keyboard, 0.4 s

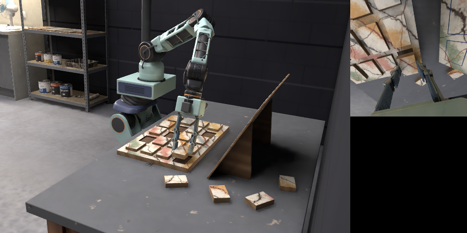R 51 529 1173, -14 95 -28, 90 1 -44, 50. Base. Camera 599, 1 33 94, 100 -4 0

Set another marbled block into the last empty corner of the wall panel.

> f3 w1 x6
